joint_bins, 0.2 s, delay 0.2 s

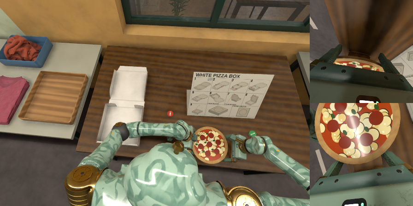R joints 92 93 -117 126 -98 57 -77, 302 -326 79, 3 46 -89, 99 -10 -1, 110. L joints 56 0 -79 100 79 -93 23, 319 -164 79, -3 -46 -89, 100 -8 1, 110. Torso joints 331. Base. Camera 108 0 997, 42 7 -90, 11 -99 -3

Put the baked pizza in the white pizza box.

140 106 114 135 111 117 168 255 127 150 132 145 133 129 125 255 128 128 128 128
